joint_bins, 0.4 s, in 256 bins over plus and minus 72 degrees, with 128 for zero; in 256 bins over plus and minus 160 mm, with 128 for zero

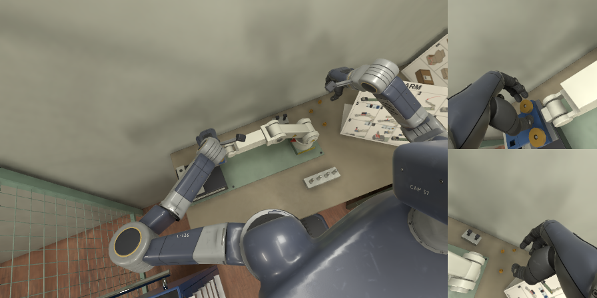R joints 48 51 -59 118 28 -105 42, 473 -215 364, 1 0 -100, 99 -17 1, 19, tips 14 23 124, 15 71 126, 7 43 74, -9 40 66, -22 39 59. L joints 67 86 -106 113 47 -55 61, 477 251 281, 0 0 -100, -100 0 0, 33, tips 15 -23 124, 24 -70 126, 6 -71 126, -10 -40 66, -21 -39 59. Torso joints 707. Base. Camera 98 245 1065, 41 -3 -91, -34 -93 -13

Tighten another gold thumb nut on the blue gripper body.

128 128 128 128 128 128 128 49 128 128 128 128 128 128 128 128 128 128 128 128 128 128 128 103 116 137 123 117 68 195 88 128 128 128 128 128 128 128 128 128 128 128 128 128 128 128 128 128 128 128
